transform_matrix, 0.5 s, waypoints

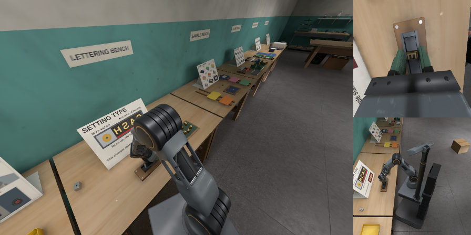R 436 83 63, 20 -45 -87, -92 -40 0, 32. Base. Camera 16 131 732, 68 -31 -66, -42 -91 0
matrix: 0.350 -0.915 0.200 0.436 -0.798 -0.403 -0.447 0.083 0.490 -0.003 -0.872 0.063; gripper: 0.032
base: 0.000 0.000 0.000

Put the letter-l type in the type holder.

matrix: 0.350 -0.915 0.200 0.439 -0.799 -0.403 -0.447 0.077 0.490 -0.003 -0.872 0.083
